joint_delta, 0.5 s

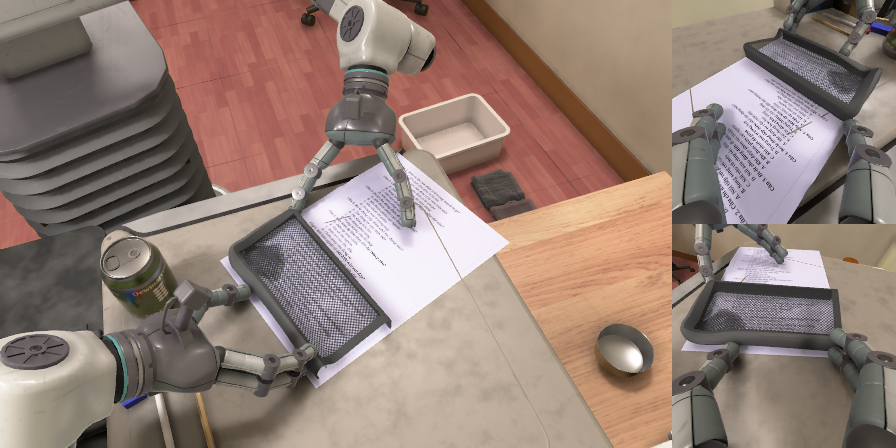R joints 53 14 -45 68 -92 70 -168, 592 93 52, -10 81 -58, 98 17 7, 100, tips 0 -59 146, 12 58 147, -12 58 147. L joints -13 34 14 119 -107 54 -141, 500 260 47, 61 -54 -57, -69 -72 -6, 126, tips 0 75 145, 12 -74 147, -12 -75 146. Torso joints 184. Camera 875 51 571, -55 27 -79, 51 86 -7

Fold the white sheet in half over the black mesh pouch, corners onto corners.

R498491495487497492493501t500500500i500500501m500500501 L500514517490535516476500t500499501m500504502
